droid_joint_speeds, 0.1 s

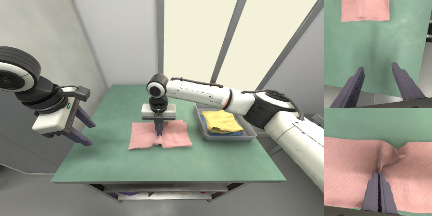R joints 81 9 -84 85 81 -93 76, 453 12 14, 0 0 -100, -1 -100 0, 2. L joints 108 67 -95 129 95 -91 -15, 378 265 119, 15 0 -99, -96 -23 -15, 61. Torso joints 300. Base. Head 0 43. Camera 153 0 455, 73 0 -68, 0 -100 0

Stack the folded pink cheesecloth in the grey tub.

[0.00, 0.00, 0.00, 0.00, 0.00, 0.00, 0.00, 1.00, 0.00, 0.00, 0.00, 0.00, 0.00, 0.00, 0.00, 0.52, 0.000, 0.000, 0.000, 0.00, 0.00, 0.00]
